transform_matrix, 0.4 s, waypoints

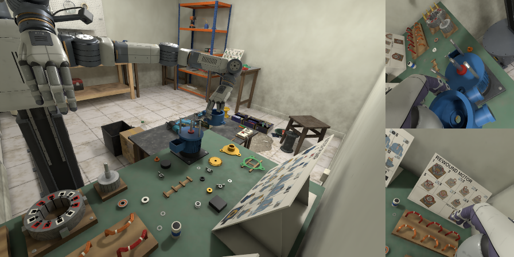R 441 117 387, 0 0 -100, 100 0 0, 96, tips 15 -12 123, 21 106 124, 4 106 125, -13 107 122, -28 104 102. L 359 684 200, -2 11 -99, -20 97 11, 77, tips 15 -2 125, 24 -93 126, 6 -94 125, -10 -42 56, -22 -42 51. Base. Camera 920 115 537, -69 54 -48, 59 81 6
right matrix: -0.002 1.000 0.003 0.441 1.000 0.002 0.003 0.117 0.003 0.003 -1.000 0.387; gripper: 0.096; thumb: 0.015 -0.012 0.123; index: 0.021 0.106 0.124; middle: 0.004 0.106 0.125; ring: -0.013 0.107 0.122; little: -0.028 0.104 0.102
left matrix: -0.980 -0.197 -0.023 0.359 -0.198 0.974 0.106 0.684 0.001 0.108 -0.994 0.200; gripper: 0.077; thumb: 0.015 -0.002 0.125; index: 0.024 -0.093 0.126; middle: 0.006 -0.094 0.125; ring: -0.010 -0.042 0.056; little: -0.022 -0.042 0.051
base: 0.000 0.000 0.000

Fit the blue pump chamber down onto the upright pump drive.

right matrix: -0.017 1.000 0.003 0.440 1.000 0.017 0.001 0.115 0.000 0.003 -1.000 0.388
left matrix: -0.983 -0.182 -0.022 0.377 -0.183 0.978 0.104 0.618 0.003 0.106 -0.994 0.272; gripper: 0.062; thumb: 0.018 -0.048 0.117; index: 0.022 -0.069 0.125; middle: 0.006 -0.070 0.122; ring: -0.011 -0.042 0.056
